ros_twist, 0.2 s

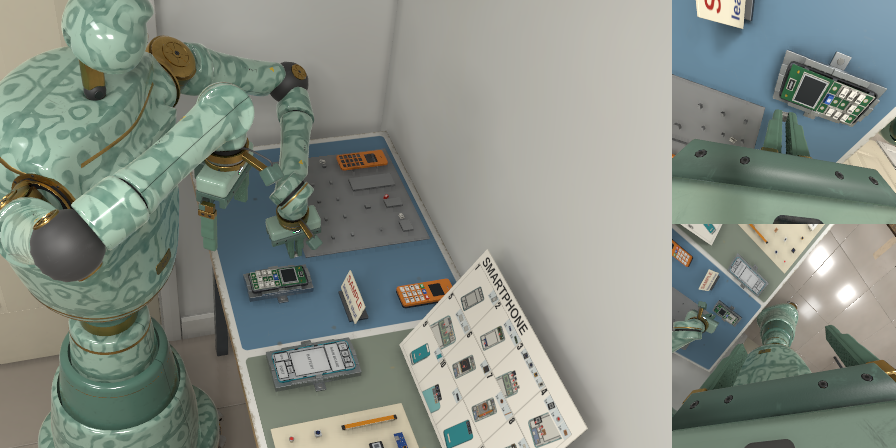R 347 -138 510, -1 0 -100, 0 -100 0, 110. L 339 247 65, 1 18 -98, -77 -62 -12, 7. Base. Camera 761 -1052 1465, -18 70 -69, 95 31 7

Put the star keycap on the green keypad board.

right_twist: {linear: {x: 0.000, y: 0.000, z: 0.000}, angular: {x: 0.00, y: 0.00, z: 0.00}}
right_gripper: {position: 0.110}
left_twist: {linear: {x: -0.121, y: -0.182, z: 0.001}, angular: {x: -0.06, y: -0.34, z: -0.16}}
left_gripper: {position: 0.007}
cmd_vel: {linear: {x: 0.000, y: 0.000}, angular: {z: 0.00}}
